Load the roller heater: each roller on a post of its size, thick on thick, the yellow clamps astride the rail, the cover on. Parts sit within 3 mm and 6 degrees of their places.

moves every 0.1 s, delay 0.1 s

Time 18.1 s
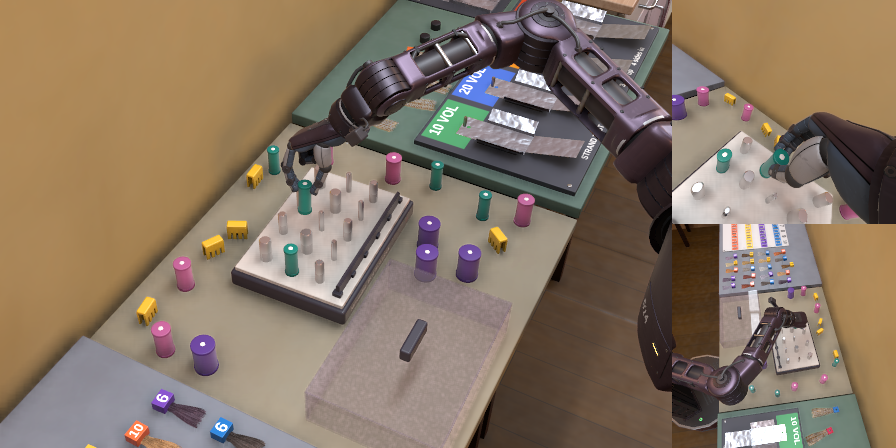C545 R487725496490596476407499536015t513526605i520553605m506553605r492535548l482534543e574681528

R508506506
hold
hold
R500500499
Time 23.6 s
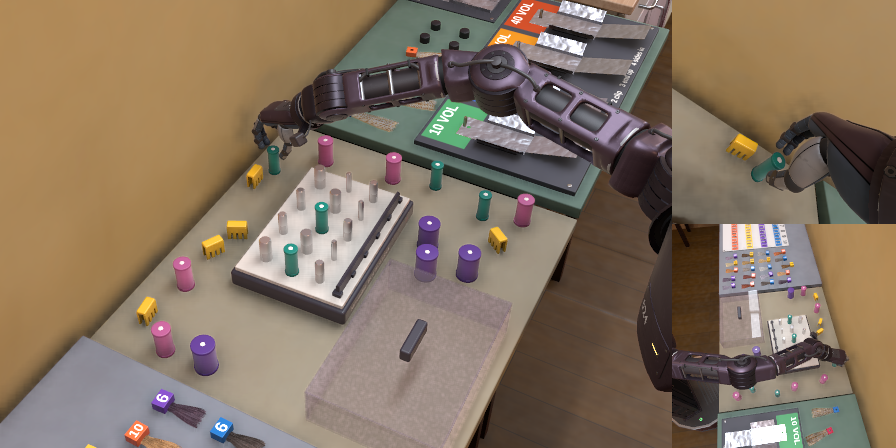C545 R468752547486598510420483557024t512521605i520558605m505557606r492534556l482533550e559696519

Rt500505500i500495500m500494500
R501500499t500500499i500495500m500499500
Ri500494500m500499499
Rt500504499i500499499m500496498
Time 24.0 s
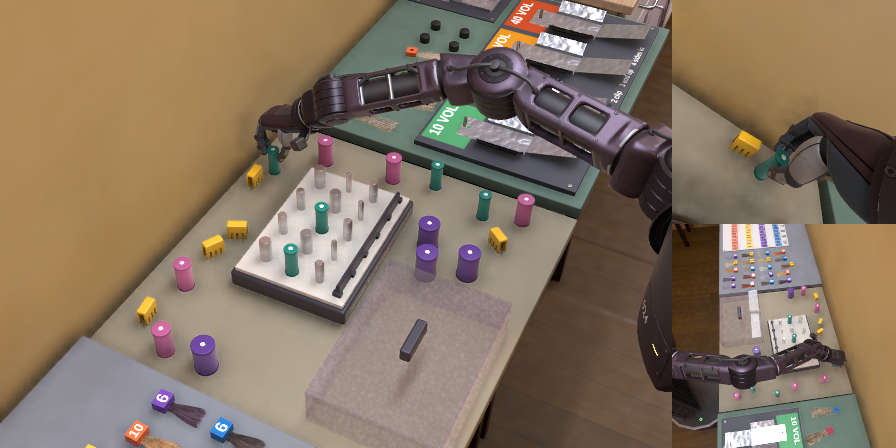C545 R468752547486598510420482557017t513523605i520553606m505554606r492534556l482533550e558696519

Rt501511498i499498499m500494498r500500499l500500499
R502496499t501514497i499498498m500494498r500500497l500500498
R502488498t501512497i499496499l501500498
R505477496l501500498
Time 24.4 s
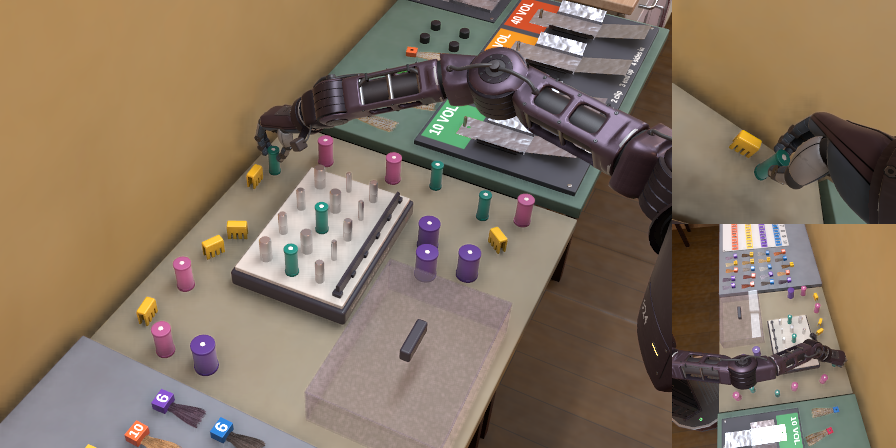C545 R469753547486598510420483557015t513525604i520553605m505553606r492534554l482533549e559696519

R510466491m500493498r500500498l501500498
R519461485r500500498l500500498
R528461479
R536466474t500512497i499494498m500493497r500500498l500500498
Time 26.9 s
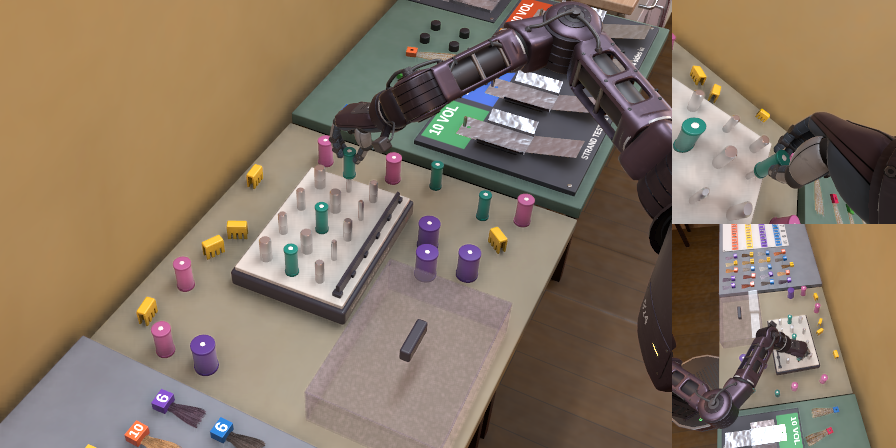C545 R502734522492599511419487557014t513525605i520552605m505553606r491535547l482535543e585687535

R500519499e498504500
R501512499e499502500
Re500500500
R501501499
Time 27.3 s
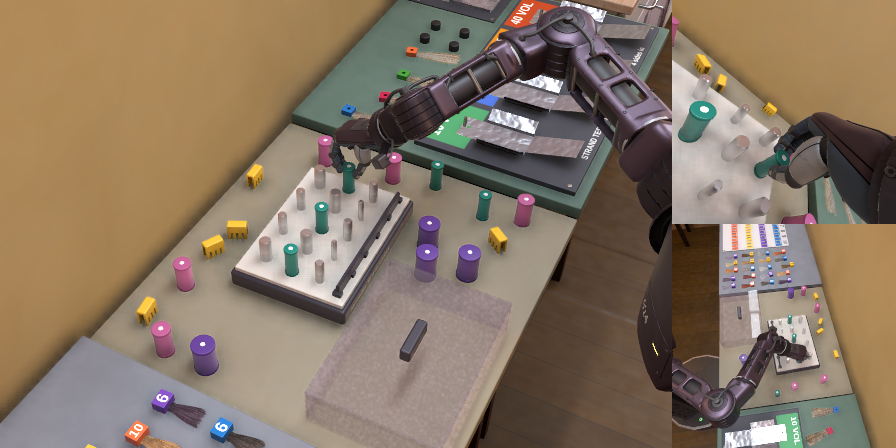C545 R502742522492599511419487557014t513525605i520552605m505553606r491535547l482535543e584689535

hold
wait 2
R501500499t501511497i499495499m500494498
Rt500504499i500498499m500498499
Rt500499500i500501500m500501500
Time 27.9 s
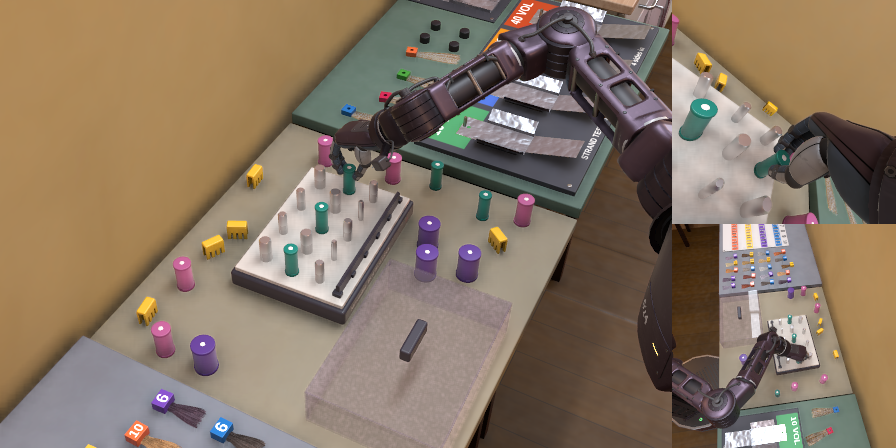C545 R502742522492599511419487557015t513525605i520552605m505553606r491535547l482535543e584689535

R500497499t500497500i500503500m500503500
R501491499t500495500i500505500m500505500
R500483500t500499500i500502500m500502500r500500501l500500501
R499477506t500493500i500507500m500507500r500499504l500498502
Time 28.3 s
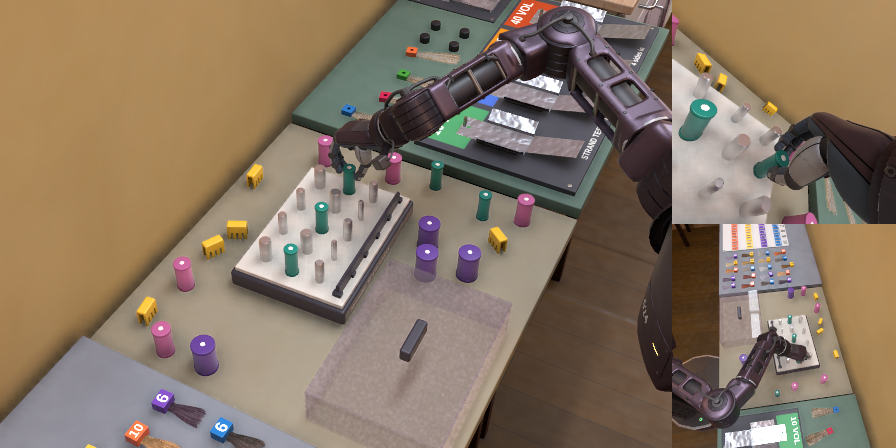C545 R502741522492599511419487557021t513522605i520555605m505556606r491535547l482535543e585689535

R495477514499500499500i500507500m500507499r500499503l500499504
R490487528497500498500t500495500m500505499r500498503l500499503
R486500540496500497500r500499504
R484513550495500496500l500500501e494503498
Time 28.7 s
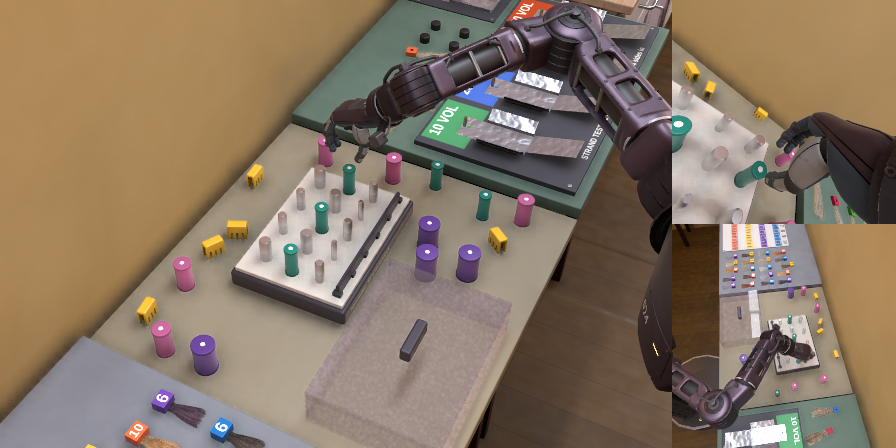C545 R500734527493599509419489557034t513516605i520563605m505563605r492534551l482533546e586687535

R483519551495500496500r500501503l501500501e487503495
R484522547496500497500r500500502l501500501e484503493
R487521538497500498500r500500501l500500501e482507493
R492517525l500500501
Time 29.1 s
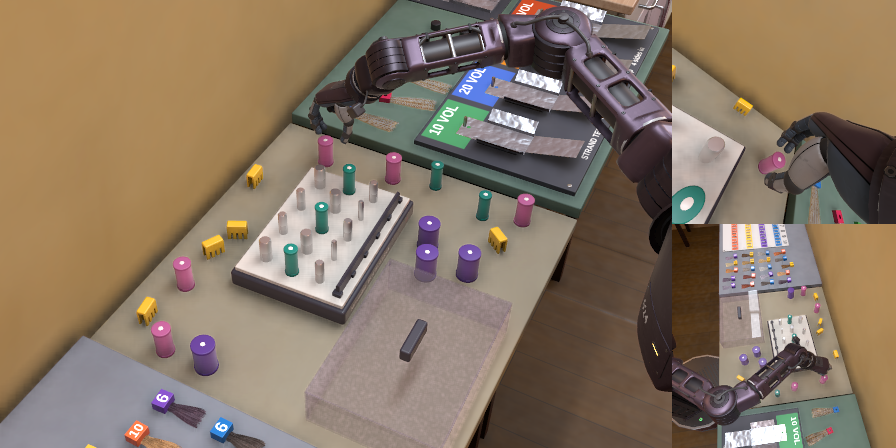C545 R493741548499600502418498558035t513515605i520563605m505563605r492534555l482533548e580689533

R496512513499501500500l500500501
R499506504l500500501
R500502500500500500500l500500501
R501500499
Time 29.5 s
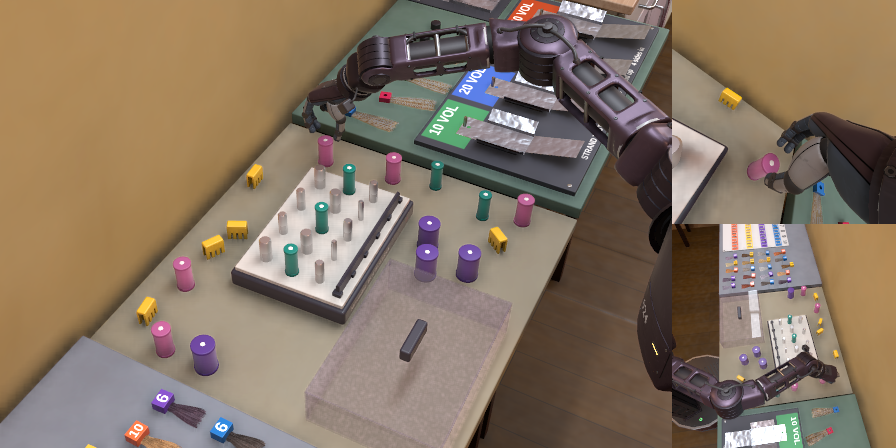C545 R492746553500600500419500558036t513515605i520563605m505563605r492534555l482533549e578691532

Rl501500501
hold
R501502499
R500507499
R500513499
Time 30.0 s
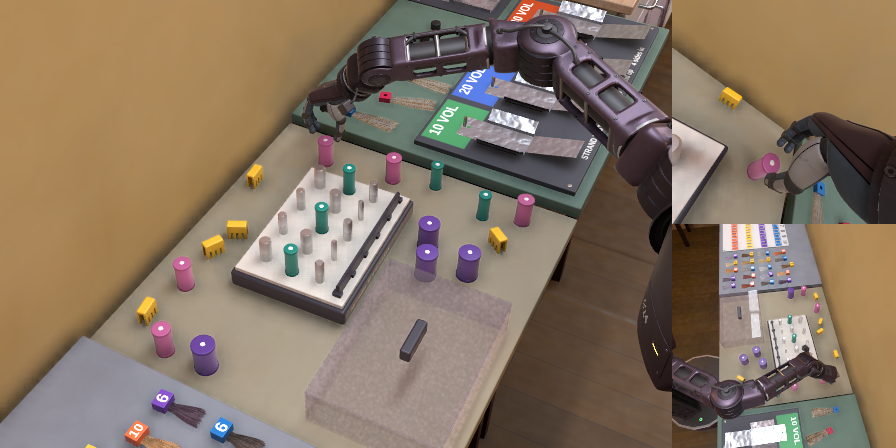C545 R492746553500600500419500558036t513515605i520563605m505563605r492534555l482533550e578691532

R500516499
R501514499t500506500i500495500m500495500
R501508499
R501503499t500506500i500495500m500495500
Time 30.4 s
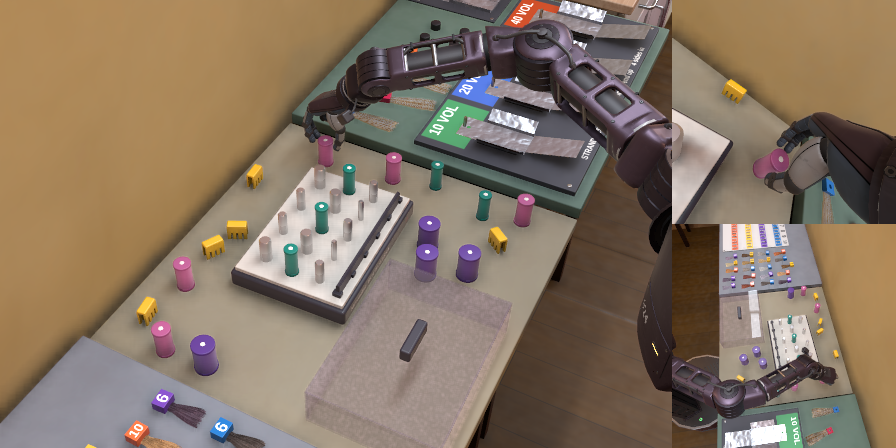C545 R492752553500600500419500558033t513516605i520562605m505562605r492534555l482533550e577693532

Rt500505500i500495500m500495500
Rt500505500i500495500m500495500
Rt500501500i500499500m500499500
Rt500507498i499498499m500498499
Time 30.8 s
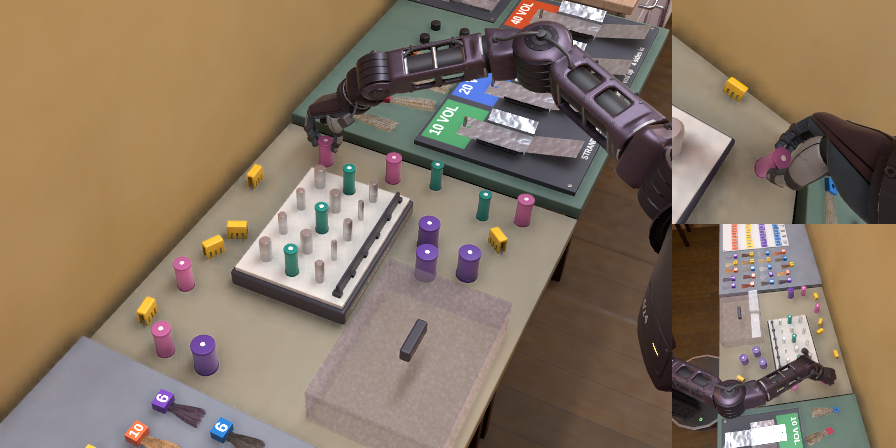C545 R492753553500600500419500558023t513521605i520557606m505557606r492534555l482533550e577693532

R500498499t501512497i499496499m500496498r500500498l500500498
R500492498t501515495i499494498m500494497
R500483497t501514496r500500497
R499470491i499492498m500493498l501500498
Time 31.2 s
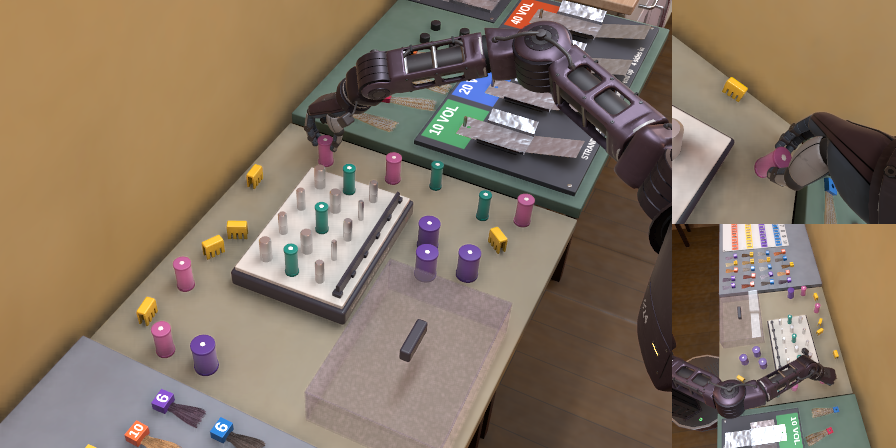C545 R491751553500600500419500558021t513523604i520557605m505557605r492534554l482533548e577693532

R498460484r500500498
R495458472r500500498l500500498e498480496
R492460462
R489468453r500500498l500500498
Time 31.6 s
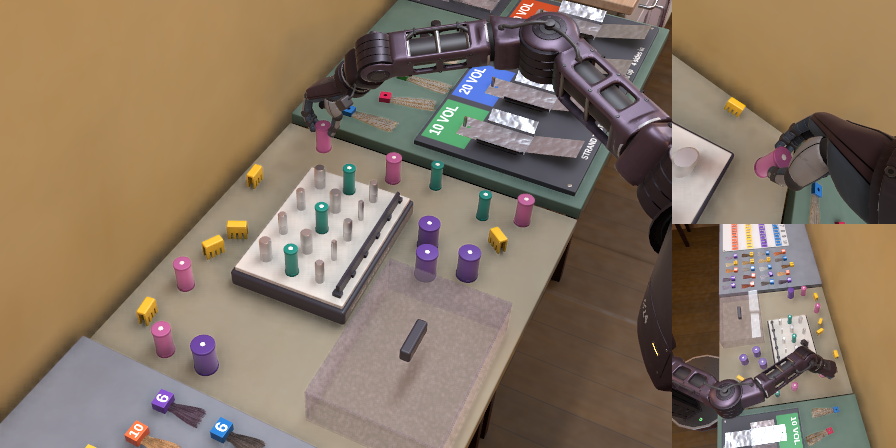C545 R490738546500600500419500558021t513523604i520556605m505557605r492533551l482533546e577686531

R488476448
R488483445r500500498l500501498
R488486446
R489491451e482488484
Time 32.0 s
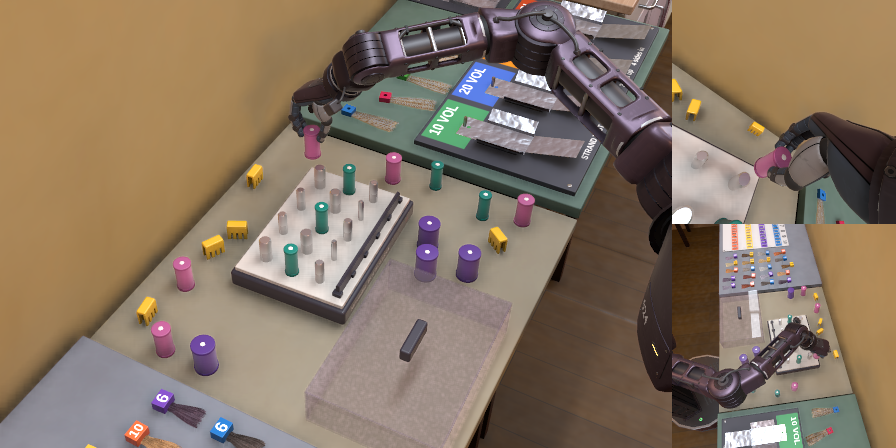C545 R486729530500600500419500558021t513523604i520556605m505557605r492533549l482533544e573682528

R491495460
R495499473r500501499l500501499
R498502484
R500503493
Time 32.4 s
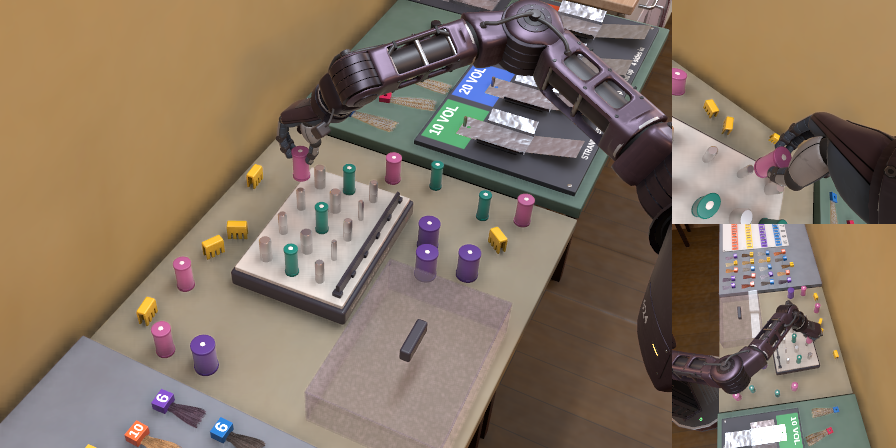C545 R482727514500600500419500558021t513523604i520556605m505557605r492534548l482534543e566679522

hold
Rr500501500
hold
hold
R501504499501500501500
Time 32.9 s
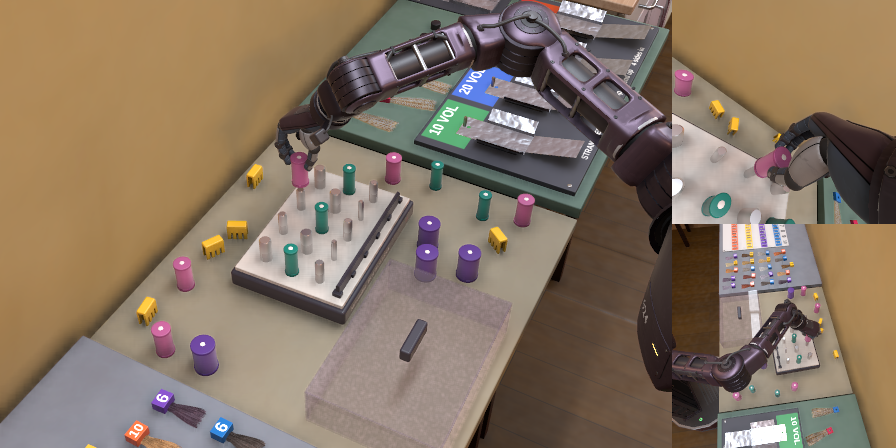C545 R482728512500600500419500558021t513523604i520556605m505557605r492535548l482535543e566679522

R501510498502501501500m500492497r499501499
R501514498
R501514498
R501518499
